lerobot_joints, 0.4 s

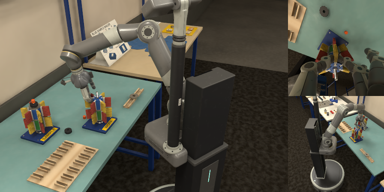R joints -16 25 36 93 -52 94 55, 465 314 183, 1 -24 -97, 90 -42 11, 3, tips 0 -15 175, 30 95 176, 0 11 178, -30 95 176. Torso joints 690. Base. Camera -800 831 986, 70 -49 -51, -58 -82 -1
{"j1.pos": -15.8, "j2.pos": 24.8, "j3.pos": 36.0, "j4.pos": 92.6, "j5.pos": -52.1, "j6.pos": 94.2, "j7.pos": 54.8, "grip.pos": 2, "thumb_x.pos": 0.0, "thumb_y.pos": -15.5, "thumb_z.pos": 175.0, "index_x.pos": 30.3, "index_y.pos": 94.9, "index_z.pos": 176.0, "middle_x.pos": 0.0, "middle_y.pos": 11.1, "middle_z.pos": 177.6, "ring_x.pos": -30.3, "ring_y.pos": 95.0, "ring_z.pos": 176.0, "t1.pos": 689.8, "forward.pos": 0.0, "left.pos": 0.0, "turn_left.pos": 0.0}

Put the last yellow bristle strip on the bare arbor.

{"j1.pos": -15.5, "j2.pos": 25.0, "j3.pos": 36.0, "j4.pos": 93.3, "j5.pos": -51.6, "j6.pos": 92.9, "j7.pos": 55.4, "grip.pos": 0, "thumb_x.pos": 0.0, "thumb_y.pos": 4.4, "thumb_z.pos": 165.2, "index_x.pos": 30.3, "index_y.pos": 94.5, "index_z.pos": 176.1, "middle_x.pos": 0.0, "middle_y.pos": -18.0, "middle_z.pos": 162.5, "ring_x.pos": -30.3, "ring_y.pos": 94.8, "ring_z.pos": 176.0, "t1.pos": 689.8, "forward.pos": 0.0, "left.pos": 0.0, "turn_left.pos": 0.0}
